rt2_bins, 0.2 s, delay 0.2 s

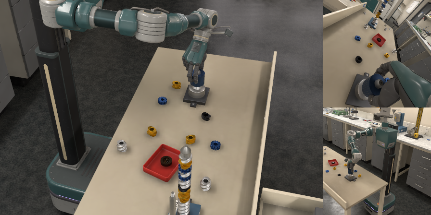R 524 23 885, 1 1 -100, -16 -99 -1, 48, tips 14 14 124, 24 78 125, 6 77 125, -9 41 58, -21 41 52. Base. Camera 851 -1353 1919, -25 72 -65, 95 32 -1

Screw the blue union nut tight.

0 128 128 127 130 130 49 166 128 128 128 128 128 128 128 128 128 128 128 128 128 128 128 128 128 128
